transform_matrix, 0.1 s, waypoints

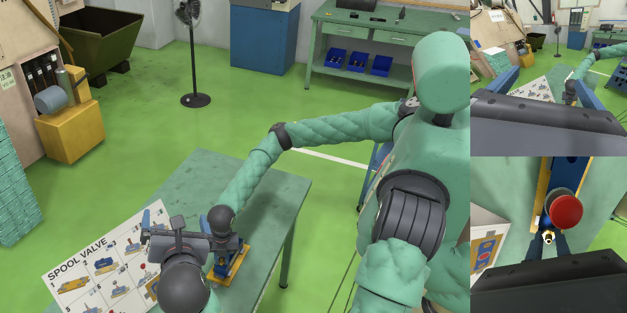R 571 180 79, 0 1 -100, -87 -48 0, 23. L 533 458 567, 59 -78 -19, -80 -54 -27, 110. Base. Camera 174 921 1169, 34 -72 -60, -90 -43 1
right matrix: 0.485 -0.875 -0.002 0.571 -0.875 -0.485 0.005 0.180 -0.005 -0.001 -1.000 0.079; gripper: 0.023
left matrix: -0.111 -0.797 0.594 0.533 -0.311 -0.539 -0.782 0.458 0.944 -0.272 -0.188 0.567; gripper: 0.110
base: 0.000 0.000 0.000

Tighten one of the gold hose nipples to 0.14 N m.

right matrix: 0.493 -0.870 -0.002 0.570 -0.870 -0.493 0.004 0.180 -0.004 0.000 -1.000 0.080; gripper: 0.035
left matrix: -0.111 -0.797 0.594 0.533 -0.312 -0.539 -0.782 0.458 0.944 -0.272 -0.188 0.567
